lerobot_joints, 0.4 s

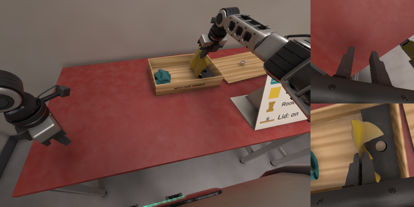R joints 74 35 -63 41 67 -71 2, 657 -386 143, 35 0 -94, 0 -100 0, 2. L joints 85 64 -98 130 81 -82 12, 330 230 138, 0 0 -100, -81 -59 0, 28. Torso joints 469. Base. Head -12 52. Camera 114 -16 515, 60 -13 -79, -21 -98 0
{"right_j1.pos": 73.7, "right_j2.pos": 35.2, "right_j3.pos": -62.7, "right_j4.pos": 40.9, "right_j5.pos": 67.4, "right_j6.pos": -70.8, "right_j7.pos": 2.5, "right_grip.pos": 2, "left_j1.pos": 85.4, "left_j2.pos": 64.3, "left_j3.pos": -97.7, "left_j4.pos": 129.7, "left_j5.pos": 80.8, "left_j6.pos": -82.4, "left_j7.pos": 12.1, "left_grip.pos": 25, "t1.pos": 469.2, "forward.pos": 0.0, "left.pos": 0.0, "turn_left.pos": 0.0, "pan.pos": -12.0, "tilt.pos": 52.1}

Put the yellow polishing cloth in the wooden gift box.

{"right_j1.pos": 68.7, "right_j2.pos": 31.7, "right_j3.pos": -63.8, "right_j4.pos": 44.0, "right_j5.pos": 64.0, "right_j6.pos": -66.6, "right_j7.pos": 9.6, "right_grip.pos": 0, "left_j1.pos": 85.4, "left_j2.pos": 64.3, "left_j3.pos": -97.7, "left_j4.pos": 129.7, "left_j5.pos": 80.8, "left_j6.pos": -82.4, "left_j7.pos": 12.1, "left_grip.pos": 25, "t1.pos": 469.2, "forward.pos": 0.0, "left.pos": 0.0, "turn_left.pos": 0.0, "pan.pos": -11.9, "tilt.pos": 52.1}
